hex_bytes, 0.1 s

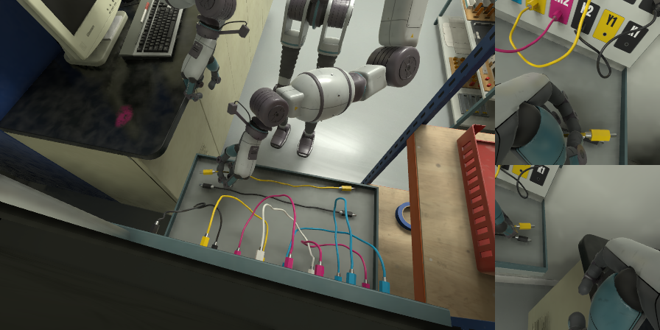R -178 574 570, -3 100 2, -69 0 -72, 16, tips 24 33 133, 25 84 136, 9 55 93. L -137 673 338, -74 67 8, -18 -32 93, 0, tips 26 -55 134, 30 -72 135, 9 -56 78. Base. Camera 1539, -7 88 46, 100 7 0

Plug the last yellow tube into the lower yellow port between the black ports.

800800800800800800DCC8008008008008008008008008008288157DA83B870746FFF8037F27F480180E7F4800800800800800800
